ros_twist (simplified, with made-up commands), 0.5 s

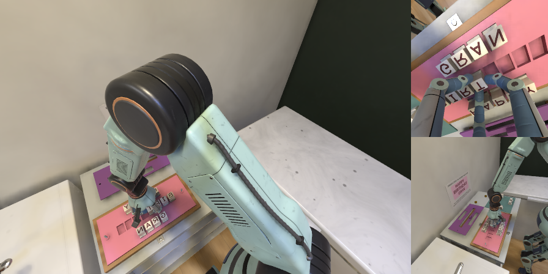R 370 201 864, 0 -1 -100, 87 49 -1, 24, tips 0 -22 146, 16 9 145, -17 9 146. Base. Camera 37 165 1544, 56 -39 -73, -57 -82 0

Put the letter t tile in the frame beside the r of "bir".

twist: {linear: {x: 0.000, y: 0.000, z: 0.000}, angular: {x: 0.00, y: 0.00, z: 0.00}}
gripper: {position: 0.029}
thumb: {thumb_x: 0.000, thumb_y: -0.016, thumb_z: 0.004}
index: {index_x: 0.012, index_y: 0.006, index_z: 0.003}
middle: {middle_x: -0.015, middle_y: 0.013, middle_z: 0.006}
cmd_vel: {linear: {x: 0.000, y: 0.000}, angular: {z: 0.000}}
